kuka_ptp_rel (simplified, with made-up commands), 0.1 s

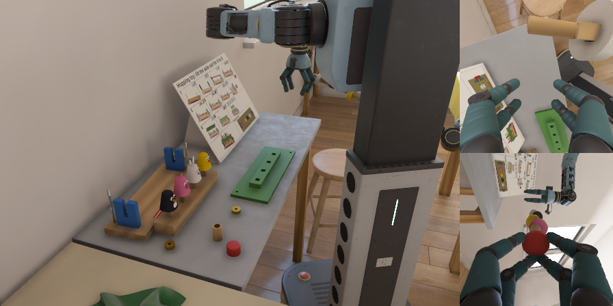R joints 19 67 -114 112 56 82 -41, 226 -155 139, 74 63 24, -22 -11 97, 28, tips 19 -23 130, 19 21 130, -19 5 130, -19 -4 131. L joints 85 42 -97 116 -98 82 -62, 401 114 167, 0 0 -100, -72 -69 0, 50, tips 18 33 131, 19 -33 131, -19 -33 131, -19 33 130. Torso joints 725. Base. Camera -919 507 631, 88 -9 -47, -12 -99 -3

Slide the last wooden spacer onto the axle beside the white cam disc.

R: PTP_REL {A1 0.00, A2 -0.02, A3 0.01, A4 0.05, A5 0.02, A6 -0.06, A7 -0.08}
R: GRIP(12.8)
L: PTP_REL {A1 -0.01, A2 0.10, A3 0.00, A4 0.05, A5 -0.01, A6 -0.03, A7 -0.05}
L: GRIP(50.3)
SET_base({forward -5.1, left 1.6, turn_left 3.14})
